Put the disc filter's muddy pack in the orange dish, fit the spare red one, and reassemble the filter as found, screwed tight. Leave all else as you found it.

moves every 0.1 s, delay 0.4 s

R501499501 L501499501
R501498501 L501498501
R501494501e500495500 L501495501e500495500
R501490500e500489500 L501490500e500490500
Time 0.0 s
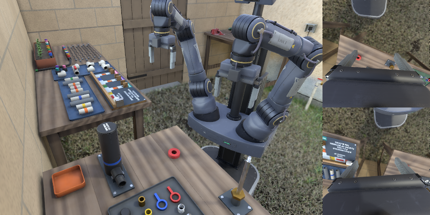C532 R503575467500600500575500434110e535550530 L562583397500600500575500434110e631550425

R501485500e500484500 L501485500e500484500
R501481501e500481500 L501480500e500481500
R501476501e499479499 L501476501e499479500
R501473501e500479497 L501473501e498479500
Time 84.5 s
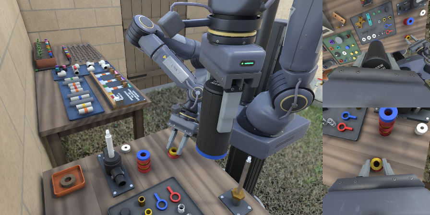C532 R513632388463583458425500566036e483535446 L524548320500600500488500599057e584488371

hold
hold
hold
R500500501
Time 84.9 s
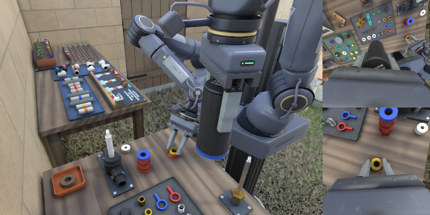C532 R513632388463583458425500566041e483535446 L524548320500600500488500599057e584488371

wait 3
R501502501
R501505501
R500507500
R500507500
R501504501
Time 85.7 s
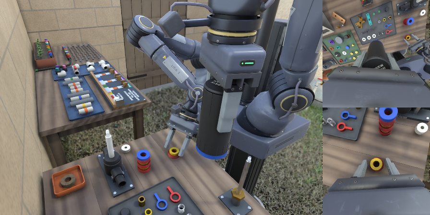C532 R513632388463583458425500566056e483535446 L524548320500600500488500599057e584488371

hold
hold
R500499501500499500482
hold
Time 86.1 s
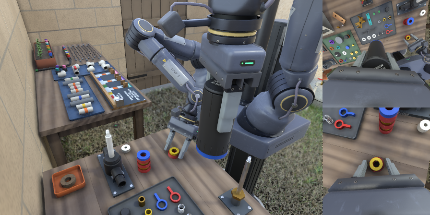C532 R513635388463583458425500566056e482538445 L524548320500600500488500599057e584488371

R501500501500500500500
hold
hold
hold
hold
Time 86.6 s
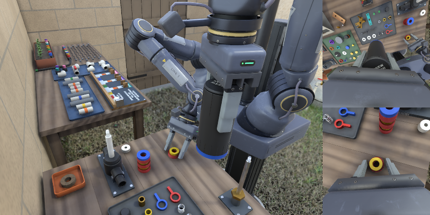C532 R513635388464583458424500565056e482538445 L524548320500600500488500599057e584488371

hold
R500495501
R500491501
R501484500
R501478500
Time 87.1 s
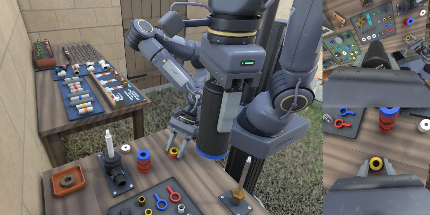C532 R513635388464583458424500565043e482538445 L524548320500600500488500599057e584488371

R497472500e505477516
R493468499e506474522
R487467496e507473526
R481467493e508475527
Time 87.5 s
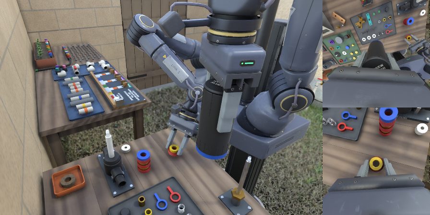C532 R513631388464583458424500565043e483535447 L524548320500600500488500599057e584488371

R474469491e506480528
R468471489e505485526
R464472487e504489523
R464473486e503493518
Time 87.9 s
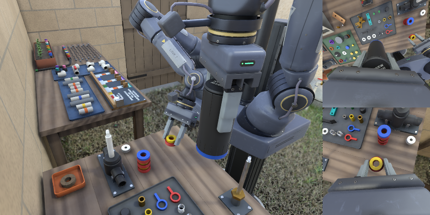C532 R509617386464583458424500565043e486523455 L524548320500600500488500599057e584488371

R463473486e501496515
R462473487e500498511
R463474487e498501507
R463475487e496505504
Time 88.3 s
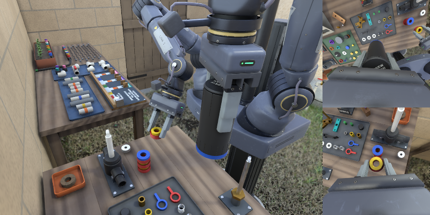C532 R494605381464583458424500565043e489516466 L524548320500600500488500599057e584488371

R464479487e494508500
R464482487e493509497
R470487489e493509495
R475491491e494509495
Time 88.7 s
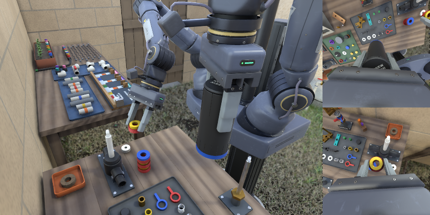C532 R478594375464583458424500565043e489515471 L524548320500600500488500599057e584488371

R483496494e495508495
R490498497
R496499499
hold
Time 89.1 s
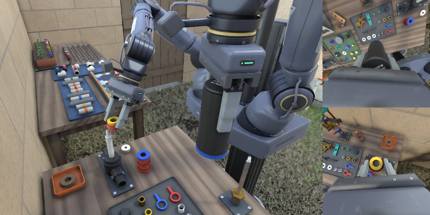C532 R463587370464583458424500565043e486518471 L524548320500600500488500599057e584488371

hold
hold
hold
hold
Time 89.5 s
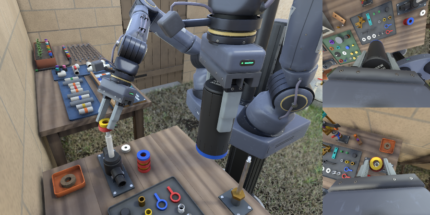C532 R459587368464583458424500565043e485521470 L524548320500600500488500599057e584488371

hold
R501501501
R501505501
R501510501
R501514501
R501518501
R501522501
R501526501
